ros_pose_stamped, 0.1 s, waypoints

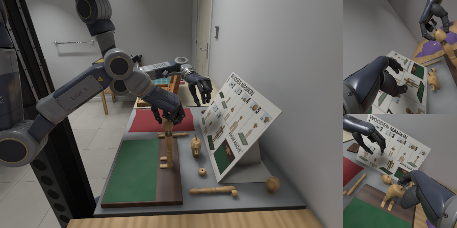R 413 -20 203, -6 23 -97, 97 25 0, 29, tips 16 25 124, 24 69 125, 6 69 126, -10 43 56, -22 42 51. L 511 177 187, 35 -46 -82, -49 65 -58, 43, tips 15 -18 124, 24 -75 126, 6 -76 125, -10 -40 66, -21 -39 60. Base. Camera 541 -524 491, -20 87 -46, 98 21 -3
right_pose: {position: {x: 0.4129, y: -0.0204, z: 0.2026}, orientation: {x: -0.610, y: -0.784, z: -0.073, w: 0.094}}
right_gripper: {position: 0.0288}
right_thumb: {thumb_x: 0.0156, thumb_y: 0.0254, thumb_z: 0.1240}
right_index: {index_x: 0.0235, index_y: 0.0695, index_z: 0.1248}
right_middle: {middle_x: 0.0064, middle_y: 0.0689, middle_z: 0.1256}
right_ring: {ring_x: -0.0099, ring_y: 0.0435, ring_z: 0.0556}
right_little: {little_x: -0.0219, little_y: 0.0418, little_z: 0.0507}
left_pose: {position: {x: 0.5114, y: 0.1774, z: 0.1873}, orientation: {x: -0.302, y: 0.904, z: -0.286, w: 0.095}}
left_gripper: {position: 0.0425}
left_thumb: {thumb_x: 0.0151, thumb_y: -0.0178, thumb_z: 0.1244}
left_index: {index_x: 0.0239, index_y: -0.0750, index_z: 0.1257}
left_middle: {middle_x: 0.0063, middle_y: -0.0756, middle_z: 0.1253}
left_ring: {ring_x: -0.0097, ring_y: -0.0405, ring_z: 0.0656}
left_little: {little_x: -0.0211, little_y: -0.0393, little_z: 0.0596}
base: {forward: 0.0000, left: 0.0000, turn_left: 0.000}

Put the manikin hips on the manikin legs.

right_pose: {position: {x: 0.4127, y: -0.0205, z: 0.1926}, orientation: {x: -0.602, y: -0.792, z: -0.073, w: 0.075}}
right_gripper: {position: 0.0145}
right_thumb: {thumb_x: 0.0165, thumb_y: 0.0389, thumb_z: 0.1204}
right_index: {index_x: 0.0228, index_y: 0.0642, index_z: 0.1242}
right_middle: {middle_x: 0.0054, middle_y: 0.0599, middle_z: 0.1226}
right_ring: {ring_x: -0.0100, ring_y: 0.0429, ring_z: 0.0558}
right_little: {little_x: -0.0214, little_y: 0.0414, little_z: 0.0510}
left_pose: {position: {x: 0.5113, y: 0.1773, z: 0.1876}, orientation: {x: -0.302, y: 0.904, z: -0.287, w: 0.095}}
left_gripper: {position: 0.0433}
left_thumb: {thumb_x: 0.0152, thumb_y: -0.0176, thumb_z: 0.1244}
left_middle: {middle_x: 0.0062, middle_y: -0.0759, middle_z: 0.1252}
left_ring: {ring_x: -0.0098, ring_y: -0.0405, ring_z: 0.0657}
left_little: {little_x: -0.0208, little_y: -0.0393, little_z: 0.0596}
base: {forward: 0.0005, left: -0.0005, turn_left: -0.001}
